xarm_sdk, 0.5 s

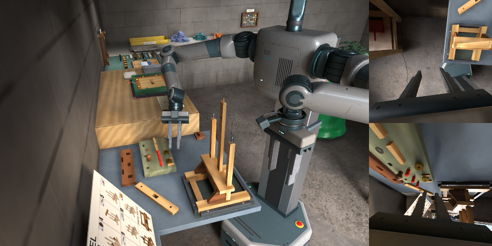R 581 -154 108, 48 61 -63, -78 62 0, 26. L 514 331 260, -4 1 -100, -16 -99 0, 60. Base. Camera 1054 623 759, -49 -71 -50, -81 58 -3
right.set_servo_cartesian([580.7, -154.5, 108.4, -180.0, 51.1, -128.5])
right.set_gripper_position(172)
left.set_servo_cartesian([514.4, 331.5, 260.2, -179.7, 2.3, -9.4])
left.set_gripper_position(395)
base.move(0.0, 0.0, 0.0)

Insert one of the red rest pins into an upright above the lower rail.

right.set_servo_cartesian([613.0, -211.5, 81.6, -180.1, 52.1, -140.8])
left.set_servo_cartesian([514.4, 331.6, 260.1, -179.7, 2.4, -9.4])
base.move(-0.1, -0.1, 0.0)
